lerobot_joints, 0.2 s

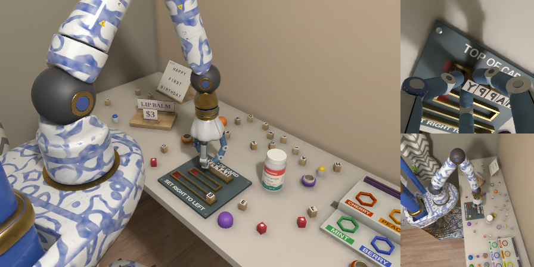R joints 11 37 -21 133 40 14 44, 339 -179 764, -1 -6 -100, -35 -93 6, 15, tips 0 -14 146, 15 8 146, -14 7 146. Torso joints 506. Base. Camera -340 -463 1361, 75 34 -56, 42 -91 0
{"j1.pos": 11.1, "j2.pos": 36.6, "j3.pos": -21.1, "j4.pos": 133.0, "j5.pos": 39.7, "j6.pos": 14.4, "j7.pos": 43.7, "grip.pos": 11, "thumb_x.pos": 0.0, "thumb_y.pos": -13.6, "thumb_z.pos": 145.6, "index_x.pos": 15.3, "index_y.pos": 7.5, "index_z.pos": 146.3, "middle_x.pos": -14.4, "middle_y.pos": 6.8, "middle_z.pos": 146.3, "t1.pos": 506.4, "forward.pos": 0.0, "left.pos": 0.0, "turn_left.pos": 0.0}

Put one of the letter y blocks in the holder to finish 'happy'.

{"j1.pos": 11.2, "j2.pos": 36.6, "j3.pos": -21.0, "j4.pos": 133.0, "j5.pos": 39.7, "j6.pos": 14.4, "j7.pos": 43.7, "grip.pos": 19, "thumb_x.pos": 0.0, "thumb_y.pos": -20.9, "thumb_z.pos": 146.5, "index_x.pos": 18.7, "index_y.pos": 10.3, "index_z.pos": 146.2, "middle_x.pos": -18.0, "middle_y.pos": 10.6, "middle_z.pos": 146.7, "t1.pos": 506.4, "forward.pos": 0.2, "left.pos": 0.1, "turn_left.pos": 0.0}
